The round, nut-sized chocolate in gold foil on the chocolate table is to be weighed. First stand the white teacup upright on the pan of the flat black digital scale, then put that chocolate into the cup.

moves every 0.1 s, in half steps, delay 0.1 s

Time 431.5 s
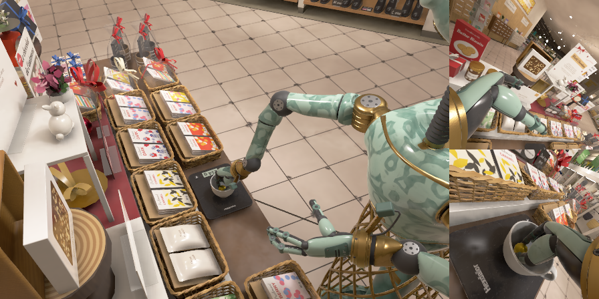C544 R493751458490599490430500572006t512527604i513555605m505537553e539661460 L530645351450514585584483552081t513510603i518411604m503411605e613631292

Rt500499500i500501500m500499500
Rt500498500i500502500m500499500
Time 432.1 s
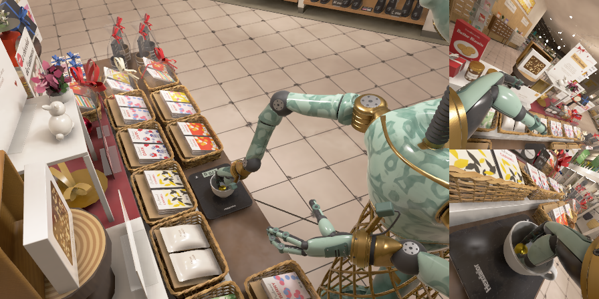C544 R493751457490599490430500572010t512524604i513557605m505536553e539660460 L530645351450514585584483552081t513510603i518411604m503411605e613631292

R503468501m500500505e504482514
R503454501t501497500m500500505e508470521
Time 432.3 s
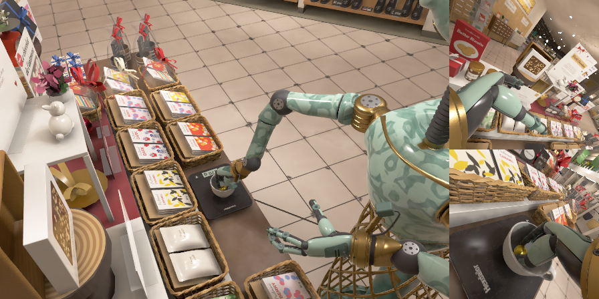C544 R493749458490599490430500572011t512524604i513558605m505536554e539659461 L529645351450514585584483552081t513510603i518411604m503411605e613631292

R502446499m500500505e508466521
R503444498m500500502
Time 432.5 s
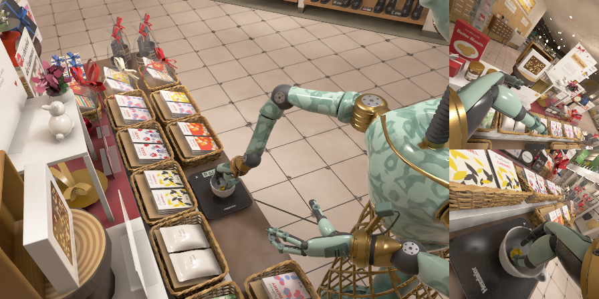C544 R493744458490599490430500572013t512522604i513558605m505536557e540656463 L529645351450514585584483552081t513510603i518411604m503411605e613631291

R504448500m500500502
R503468501m500500502
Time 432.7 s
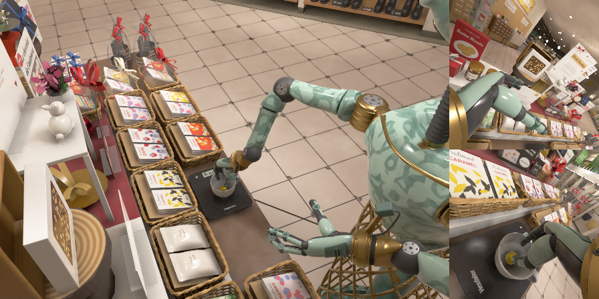C544 R493738457490599490430500572014t513521604i513558605m505536560e542652466 L530645351450514585584483552081t513510603i518411604m503411605e613631292

hold
hold
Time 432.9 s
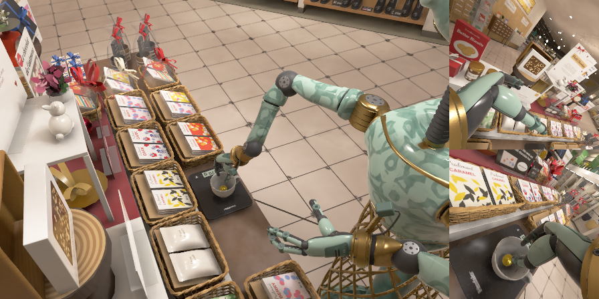C544 R493734458490599490430500572014t513521604i513558605m505536560e543649468 L530645351450514585584483552081t513510603i518411604m503411605e613631292

R503500498m500501501
R504496500t500494500i500505500
